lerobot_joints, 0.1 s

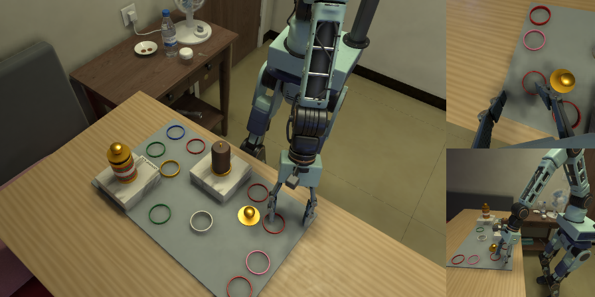R joints -19 40 2 108 -3 12 0, 561 207 35, 32 13 -94, 39 -92 0, 76. Torso joints 426. Base. Camera 1002 274 830, -53 -33 -78, -53 85 0
{"j1.pos": -19.3, "j2.pos": 39.8, "j3.pos": 2.1, "j4.pos": 107.7, "j5.pos": -2.6, "j6.pos": 12.2, "j7.pos": 0.2, "grip.pos": 55, "t1.pos": 425.5, "forward.pos": 0.0, "left.pos": 0.0, "turn_left.pos": 0.0}

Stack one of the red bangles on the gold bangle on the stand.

{"j1.pos": -18.6, "j2.pos": 38.5, "j3.pos": 2.7, "j4.pos": 107.9, "j5.pos": -2.7, "j6.pos": 13.4, "j7.pos": -0.4, "grip.pos": 55, "t1.pos": 425.6, "forward.pos": 0.0, "left.pos": 0.0, "turn_left.pos": 0.0}
